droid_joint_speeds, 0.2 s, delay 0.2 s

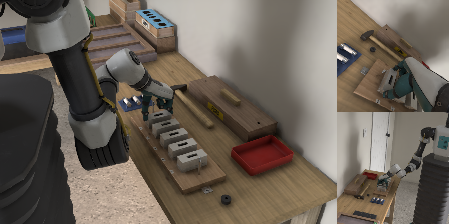R joints -3 12 96 -24 -81 73, 376 -396 857, 0 -1 -100, 34 -94 1, 48, tips 15 4 126, 15 89 128, 6 45 66, -10 42 59, -22 41 53. Torso joints 462. Base. Camera -591 -311 1504, 83 -10 -55, -11 -99 1

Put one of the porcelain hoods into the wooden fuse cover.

[0.02, 0.30, 0.28, 0.30, -0.30, -0.05, 0.66, 0.000, 0.013, -0.007, 0.000, -0.019, -0.008, 0.000, 0.000, 0.000, 0.000, 0.000, 0.000, 0.000, 0.000, 0.000, 0.000, 0.000, 0.000, 0.00]
